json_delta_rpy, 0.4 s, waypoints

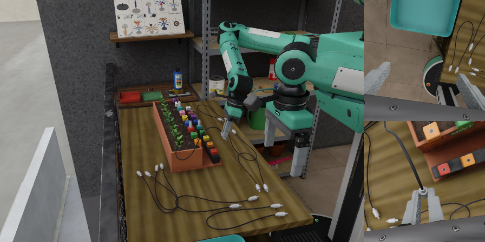R 532 -111 984, 29 5 -96, -18 -98 -11, 12. L 580 381 1201, 0 0 -100, 0 -100 0, 110. Base. Camera 902 882 1569, -17 -88 -45, -98 20 -2

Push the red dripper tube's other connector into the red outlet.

{"right": {"position": {"x": 16.5, "y": -39.9, "z": -35.8}, "rotation": {"roll": -5.9, "pitch": -16.9, "yaw": 6.0}, "grip": 0.00}, "left": {"position": {"x": 0.0, "y": 0.0, "z": -0.1}}}
